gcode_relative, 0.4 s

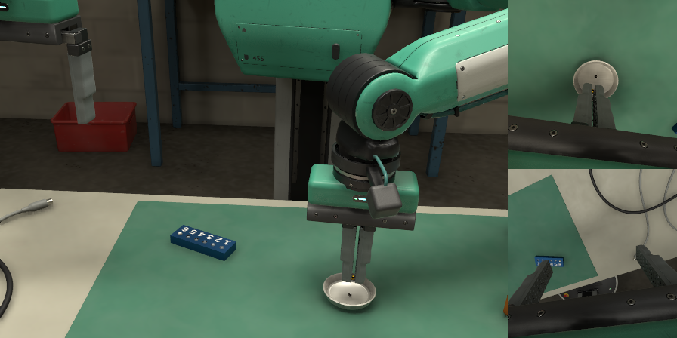R 670 -179 214, 0 0 -100, 0 -100 0, 110. L 620 170 33, 0 0 -100, 9 -100 0, 3. Camera 1144 197 417, -86 -24 -45, -27 96 0

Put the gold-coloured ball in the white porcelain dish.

T2 G91 G1 X-1.1 Y-2.5 Z-8.2 A0.0 B0.0 C0.0 S0.0
